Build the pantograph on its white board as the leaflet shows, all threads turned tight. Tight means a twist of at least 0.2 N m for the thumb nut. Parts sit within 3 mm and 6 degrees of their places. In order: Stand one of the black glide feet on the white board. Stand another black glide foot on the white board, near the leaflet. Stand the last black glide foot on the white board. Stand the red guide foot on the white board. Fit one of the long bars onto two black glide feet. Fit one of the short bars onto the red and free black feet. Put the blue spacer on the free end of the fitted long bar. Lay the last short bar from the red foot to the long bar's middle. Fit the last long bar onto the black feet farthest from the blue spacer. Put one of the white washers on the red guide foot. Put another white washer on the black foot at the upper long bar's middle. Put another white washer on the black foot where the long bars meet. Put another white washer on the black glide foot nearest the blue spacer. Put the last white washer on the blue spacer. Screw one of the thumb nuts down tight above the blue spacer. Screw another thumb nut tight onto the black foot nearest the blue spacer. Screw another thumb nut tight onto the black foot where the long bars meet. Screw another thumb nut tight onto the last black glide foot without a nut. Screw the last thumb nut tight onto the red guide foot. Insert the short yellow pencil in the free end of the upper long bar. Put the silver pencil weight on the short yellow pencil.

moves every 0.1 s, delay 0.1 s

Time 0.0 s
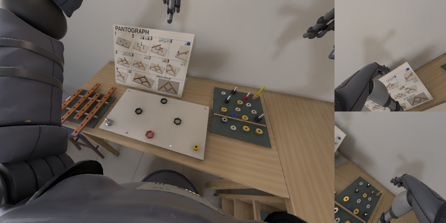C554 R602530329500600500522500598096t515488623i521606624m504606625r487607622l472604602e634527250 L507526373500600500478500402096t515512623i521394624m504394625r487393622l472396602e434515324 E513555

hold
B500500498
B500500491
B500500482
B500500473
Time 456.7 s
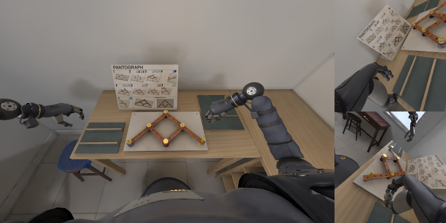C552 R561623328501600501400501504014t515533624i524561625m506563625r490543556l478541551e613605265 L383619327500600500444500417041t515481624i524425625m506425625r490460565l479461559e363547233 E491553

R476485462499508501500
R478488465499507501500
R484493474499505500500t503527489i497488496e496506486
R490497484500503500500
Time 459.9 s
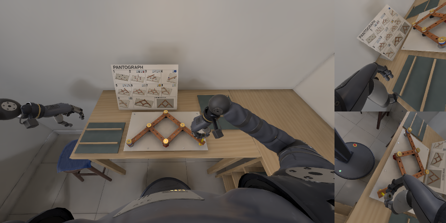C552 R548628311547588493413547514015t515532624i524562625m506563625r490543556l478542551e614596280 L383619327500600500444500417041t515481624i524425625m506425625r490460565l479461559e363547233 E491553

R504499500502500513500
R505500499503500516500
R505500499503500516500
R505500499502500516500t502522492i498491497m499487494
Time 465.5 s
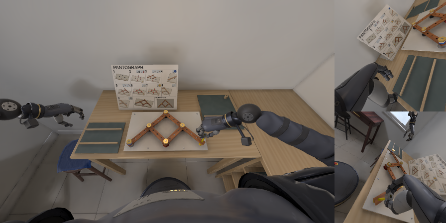C552 R550628311500600501401499515013t515533624i523560624m507563625r490543556l478542551e634575258 L383619327500600500445500417041t515481624i524425625m506425625r490460565l479461559e364547234 E491553

Ri499491497
hold
hold
R500500499t502526490i498492497
R500495499
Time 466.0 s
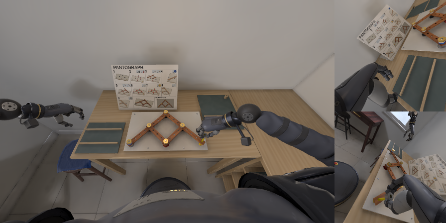C552 R550628311500600501401500515013t515533624i524560624m507563625r490543556l478542551e634575259 L383619327500600500444500417041t515481624i524425625m506425625r490460565l479461559e363547234 E491553

R500492500
R499490500t501518494i499496499m499487494
R499493499t501517495i499497499m499488495
hold
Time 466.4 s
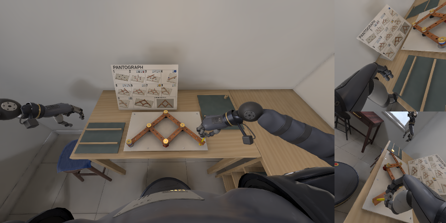C552 R550625311500600500401500515014t515532624i524560624m507563625r490543556l478542551e634574259 L383619327500600500444500417041t515481624i524425625m506425625r490460565l479461559e363547233 E491553

Rt501517494
hold
R500500500
R499500500499500497500
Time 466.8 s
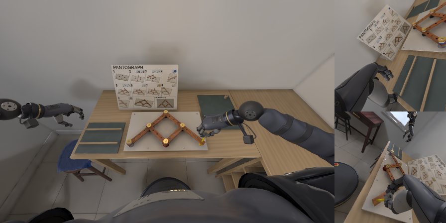C552 R550625311500600500401500515014t515532624i524560624m507563625r490543556l478542551e634573259 L383619327500600500445500417041t515481624i524425625m506425625r490460565l479461559e363547233 E491553

R497500500499500492500t501519493i499495498m499487494
R495500501499500488500t502520493
R495501501498500486500i499494498
R495501501497500485500t502522492m499486493
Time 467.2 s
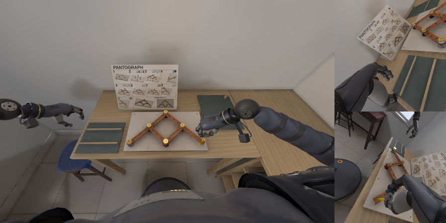C552 R549625311513599498402514515014t515532624i524560624m506563625r490543556l478542551e629582266 L383619327500600500445500417041t515481624i524425625m506425625r490460565l479461559e363547233 E491553

R494501500497500485500t501520493m499487494
R494502500498500485500t501522492m499486494
R495502500498500485500t501524490i498492497m499485493
R496503500498500488500t501522492i498494498m500486494
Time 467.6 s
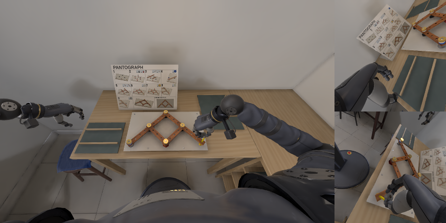C552 R547626311536593494408536514014t516532624i524560624m506562625r490543556l478542551e619591278 L383619327500600500445500417041t515481624i524425625m506425625r490460565l479461559e363547233 E491553

R497503500499500491500t500520493m500487494
R498503500500500495500t500519493i499494498
R499503500500500497500
R500503500
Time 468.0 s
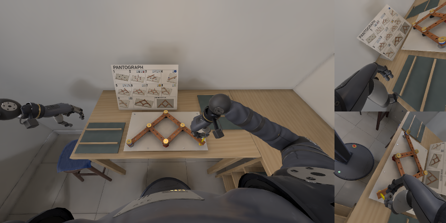C552 R547627311547588493413547514014t516533624i523561624m506562625r490543556l478542551e614594283 L383619327500600500444500417041t515481624i524425625m506425625r490460565l479461559e363547233 E491553

R500503500
R502502499
R503500499
R503499499
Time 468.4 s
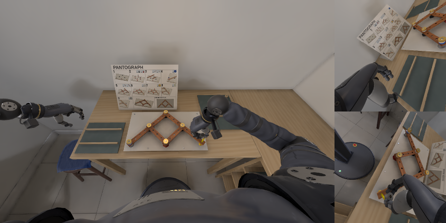C552 R547628311547588493413548514014t516533624i524561624m506563625r490543556l478542551e615594282 L383619327500600500445500417041t515481624i524425625m506425625r490460565l479461559e363547233 E491553

R503500499500500502500
R504500500501500507500
R505499499502500513500t499520493
R505499499502500516500
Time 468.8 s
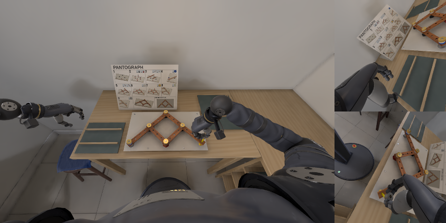C552 R548628311541591494410541514014t516533624i524561624m506563625r490543556l478542551e621590276 L383619327500600500444500417041t515481624i524425625m506425625r490460565l479461559e364547233 E491553

R505500499502500516500
R505500499503500516500
R504500499503500516500
R504501499502500516500t500523491i499493498m500485493
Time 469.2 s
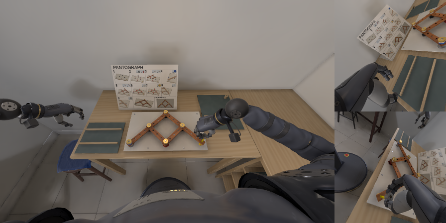C552 R549628310517598498403517515014t515532624i523560624m506563625r490543556l478542551e631579265 L383619327500600500444500417041t515481624i524425625m506425625r490460565l479461559e363547233 E491553

R504501500502500515500t499520493i499494498m500487494
R503501500502501509500t500523491i499493498m500486493
R501502500t500526490i499492498m499484493
R499503500500500501500t501524491i499493498m499484493
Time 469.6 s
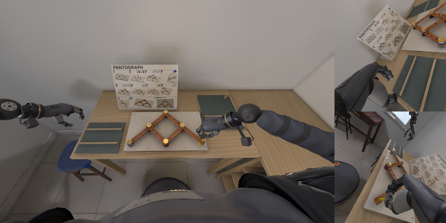C552 R550628311500600500401500516014t514533624i524560624m506563625r490543556l478542551e635570260 L383619327500600500445500417041t515481624i524425625m506425625r490460565l479461559e363547234 E491553

R499504500t501525490i498492498
Rt502528489i498491497m500482492
R500504499
Rt503527489
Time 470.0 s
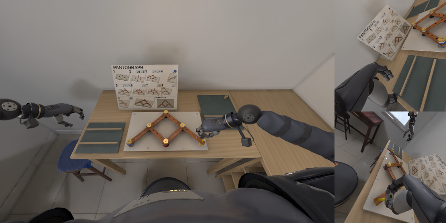C552 R550628311499600501401499516013t513533624i523559625m505563625r490543556l478542551e635570260 L383619327500600500444500417041t515481624i524425625m506425625r490460565l479461559e363547234 E491553

hold
Rt502525490i499493497m500483492
R501500500
R501495501
R499491501
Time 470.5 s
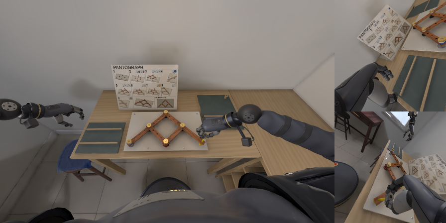C552 R550627311499600500401499516013t514533624i524560624m505563625r490543556l478542551e635570260 L383619327500600500444500417041t515481624i524425625m506425625r490460565l479461559e363547233 E491553

R499490501t501518494i499496499m501487495
R499493500m501487494
hold
Rt501518494
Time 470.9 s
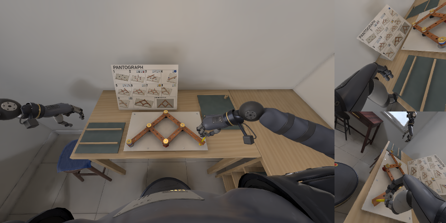C552 R550624311499600500401499516014t514532624i524560625m507563625r490543556l478542551e635569260 L383619327500600500444500417041t515481624i524425625m506425625r490460565l479461559e363547233 E491553

hold
R500500500500500499500
R499500500499500496500
R497500501498500493500
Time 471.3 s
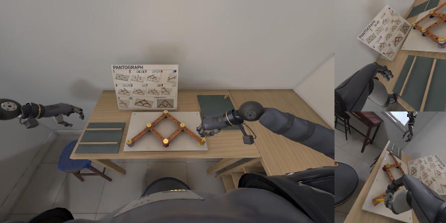C552 R550625311502600500401502516014t514532624i524560625m507563625r490543556l478542551e635571261 L383619327500600500445500417041t515481624i524425625m506425625r490460565l479461559e363547233 E491553

R496501501498500489500
R495501501498500485500
R494501502498500484500t502519493
R494501502498500485500t503522492i498494498m499485494
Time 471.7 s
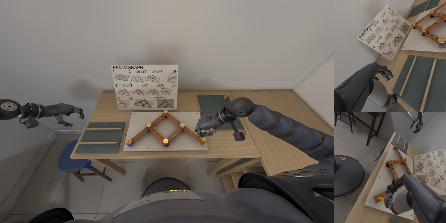C552 R548625311522597497404522516014t514532624i524560625m507563625r490543556l478542551e627583270 L383619327500600500445500417041t515481624i524425625m506425625r490460565l479461559e363547233 E491553

R495502501497500485500t502519493i499496498m499487494
R495502501497500486500t502522492i499494498m498485494
R496503501498500488500t502520493i499495498m499486494
R497503501499500491500t502519493m499486494
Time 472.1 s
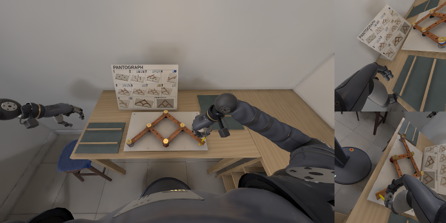C552 R547626312542590493411543515014t515533624i524560624m506563625r490543556l478542551e617591281 L383619327500600500445500417041t515481624i524425625m506425625r490460565l479461559e363547233 E491553

R498503500500499494500
R499503500
R500503500500500499500
R501503500
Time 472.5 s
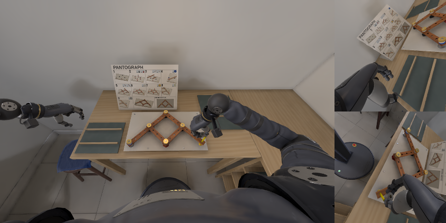C552 R547627312547588493413548514014t516533624i524561624m506563625r490543556l478542551e615593284 L383619327500600500445500417041t515481624i524425625m506425625r490460565l479461559e363547233 E491553

R502502499
R503500499
R503499499
R503500499500500501500
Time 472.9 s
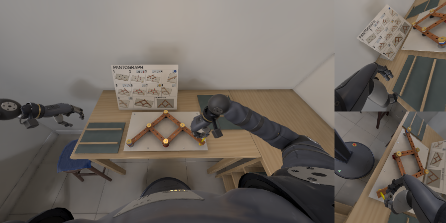C552 R548628312547588493413548514014t516533624i524561624m506563625r490543556l478542551e616592283 L383619327500600500445500417041t515481624i524425625m506425625r490460565l479461559e363547233 E491553

R504500499501500507500
R504499499502500513500t500519493i499494498
R505499499502500516500
R505500499502500517500
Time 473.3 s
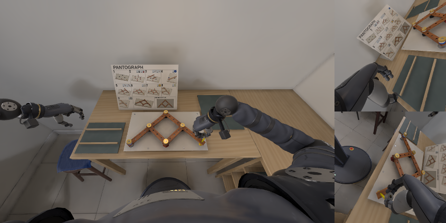C552 R549628312532595495407533515014t515533624i524561624m506563625r490543556l478542551e624587274 L383619327500600500444500417041t515481624i524425625m506425625r490460565l479461559e363547233 E491553

R505500499503500516500t500521492i499493498m500485493
R505500499503500516500t500519493i499494498m500486494
R504500499502500516500
R504501500502500515500t500521492i498494498m499485493e514472482
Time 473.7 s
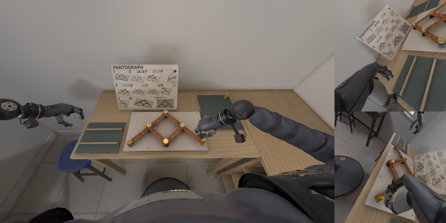C552 R550628311508600498402508516014t515533624i524560624m507563625r490543556l478542551e633574263 L383619327500600500444500417041t515481624i524425625m506425625r490460565l479461559e363547233 E491553

R502501501502500509500t500519493m499486494e508484489
R500502501t500521492m499485493
R499503500t500519493m499486494
R500504500t500521492m500485493
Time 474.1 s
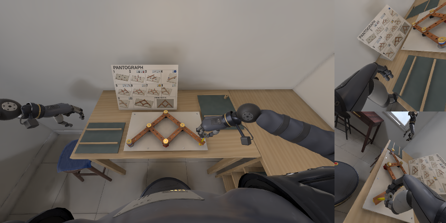C552 R550628312500600500401500516014t515533624i523560624m506563625r490543556l478542551e635571261 L383619327500600500445500417041t515481624i524425625m506425625r490460565l479461559e363547234 E491553

Rt501524491i499492498m500484493
Rt502527489i499491497m500483492
Rt502528488i499490496m498482491
hold
